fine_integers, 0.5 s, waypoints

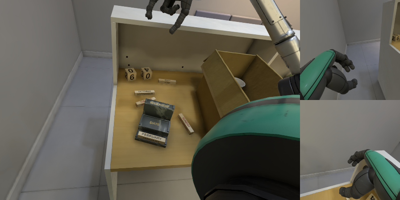R 456 -407 367, 9 48 -87, 93 28 25, 67, tips 15 6 124, 24 88 125, 6 88 125, -10 40 66, -21 39 60. L 532 117 147, 6 -57 -82, -90 32 -29, 25, tips 15 -27 124, 24 -66 126, 6 -67 125, -10 -40 66, -22 -39 59. Base. Head -43 35. Camera 152 -61 481, 47 -56 -68, -67 -73 14
45576,-40672,36711,-16350,-23418,-6711,6722,1508,590,12420,2370,8818,12535,595,8806,12525,-976,4008,6603,-2141,3933,5970,53187,11693,14728,14987,-23241,7797,2514,1504,-2662,12407,2395,-6621,12551,629,-6729,12514,-1022,-3983,6573,-2155,-3873,5933,0,0,0,-7543,6053

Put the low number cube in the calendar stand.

53281,-44420,18781,-22331,-22234,-196,7984,1513,-109,12403,2366,9380,12517,593,9418,12513,-978,4013,6554,-2124,3941,5965,53195,11706,14745,14985,-23239,7797,2492,1513,-2650,12407,2397,-6631,12550,629,-6660,12546,-1028,-3997,6513,-2058,-3871,5931,2,-2,0,-7539,6053
